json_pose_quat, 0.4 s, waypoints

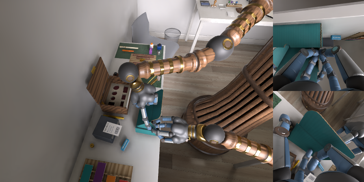R 737 113 150, -37 12 -92, 31 95 0, 195, tips 0 -126 173, -26 0 113, 0 114 176, -48 0 180. L 742 207 97, 82 -38 -43, 3 77 -64, 4, tips 0 12 173, 8 -1 176, -2 -12 176, -13 1 177. Base. Camera 859 462 831, -7 -57 -82, -99 15 -2
{"right": {"position": [0.737, 0.113, 0.150], "rotation": [0.198, -0.155, -0.967, -0.032], "gripper": 0.195, "thumb": [0.000, -0.126, 0.173], "index": [-0.026, 0.000, 0.113], "middle": [0.000, 0.114, 0.176], "ring": [-0.048, 0.000, 0.180]}, "left": {"position": [0.742, 0.207, 0.097], "rotation": [0.439, -0.145, 0.832, -0.308], "gripper": 0.004, "thumb": [0.000, 0.012, 0.173], "index": [0.008, -0.001, 0.176], "middle": [-0.002, -0.012, 0.176], "ring": [-0.013, 0.001, 0.177]}, "base": [0.000, 0.000, 0.000]}

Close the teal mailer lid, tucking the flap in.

{"right": {"position": [0.736, 0.113, 0.149], "rotation": [0.202, -0.155, -0.967, -0.032], "gripper": 0.171, "thumb": [0.000, -0.084, 0.187], "middle": [0.000, 0.091, 0.183], "ring": [-0.047, -0.001, 0.178]}, "left": {"rotation": [0.438, -0.144, 0.832, -0.307], "gripper": 0.000, "thumb": [0.002, 0.008, 0.170], "index": [-0.010, 0.003, 0.163], "middle": [0.000, 0.008, 0.163], "ring": [0.003, -0.011, 0.167]}}
